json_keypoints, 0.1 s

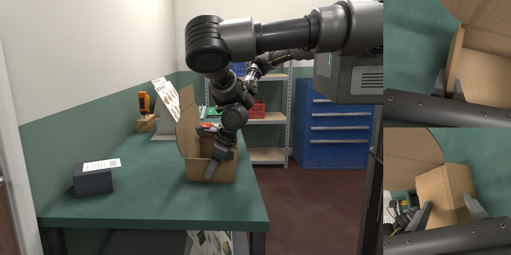R 477 -97 90, 41 70 -58, 1 -65 -76, 70. L 482 136 27, 41 1 -91, 0 -100 0, 9. Base. Camera 328 951 396, 24 -94 -24, -97 -23 -4
{"right": {"points": [427.3, -181.1, 160.0, 476.0, -68.1, 124.2, 477.3, -126.3, 55.4]}, "left": {"points": [433.0, 134.9, 136.6, 482.5, 121.0, 27.2, 482.4, 150.1, 27.3]}, "base": [0.0, 0.0, 0.000]}

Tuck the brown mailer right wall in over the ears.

{"right": {"points": [427.4, -159.3, 166.8, 476.3, -55.5, 111.5, 477.6, -120.4, 56.4]}, "left": {"points": [432.2, 135.2, 131.4, 483.7, 125.3, 23.0, 483.8, 145.3, 23.0]}}
